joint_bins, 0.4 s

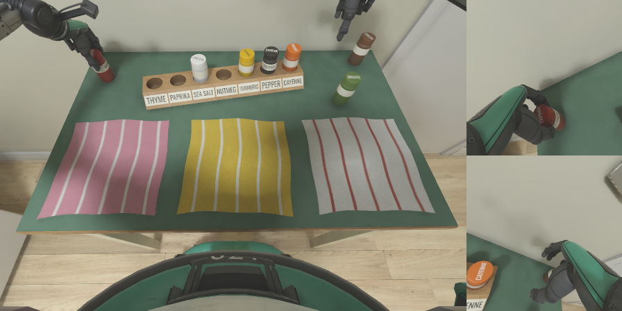R joints 85 46 -76 78 -130 63 -130, 685 -282 155, 9 -2 -100, 97 -22 9, 70, tips 15 5 125, 24 89 126, 6 89 125, -10 41 66, -22 39 59. L joints 71 54 -67 70 55 -53 35, 657 396 71, 2 -1 -100, -97 -24 -1, 40, tips 15 -17 125, 24 -71 126, 6 -74 125, -10 -40 66, -21 -39 60. Torso joints 249. Base. Head 0 55. Camera 121 0 482, 47 0 -88, 0 -100 0

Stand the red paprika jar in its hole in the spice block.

129 123 129 84 127 112 119 185 128 128 128 128 128 128 128 128 128 128 128 128 128 128 128 128 128 128 128 128 128 128 59 129 116 125 127 133 126 128 133 126 128 128 124 128 128 126 128 128 128 128 128 128
